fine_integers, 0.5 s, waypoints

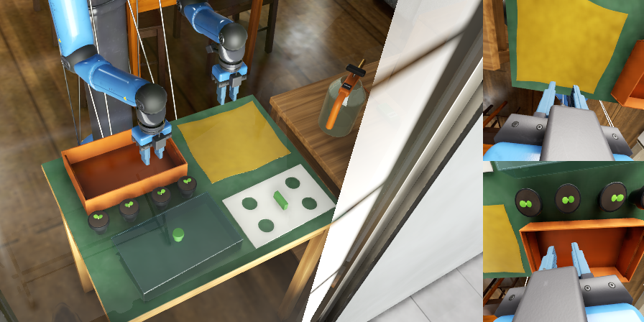R 406 -217 120, 0 -1 -100, -12 -99 1, 32. L 387 94 140, 5 -2 -100, -26 -97 1, 32. Base. Camera 1114 -780 1239, -37 51 -77, 71 69 12
40635,-21667,11952,31296,-1896,-48,3181,38686,9396,14038,31020,-4050,826,3205,0,0,0

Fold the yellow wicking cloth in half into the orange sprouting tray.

48820,-3618,12633,31201,-3877,29,3181,36188,11053,13089,30975,-4725,224,3205,-21,19,1
